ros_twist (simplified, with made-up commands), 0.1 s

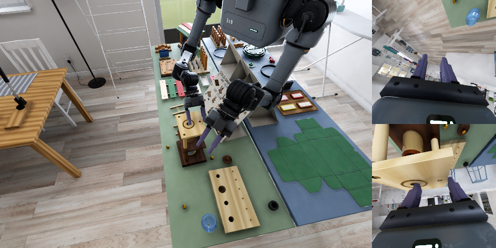R 418 71 303, 32 63 -71, -90 44 -2, 67. L 566 271 466, 71 3 -70, -31 91 -26, 34. Base. Camera 801 475 974, -38 -50 -78, -77 64 -3

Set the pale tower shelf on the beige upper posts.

right_twist: {linear: {x: -0.002, y: -0.005, z: -0.020}, angular: {x: 0.00, y: 0.00, z: 0.00}}
right_gripper: {position: 0.057}
left_twist: {linear: {x: 0.000, y: 0.000, z: 0.000}, angular: {x: 0.00, y: 0.00, z: 0.00}}
left_gripper: {position: 0.034}
cmd_vel: {linear: {x: 0.000, y: 0.000}, angular: {z: 0.00}}
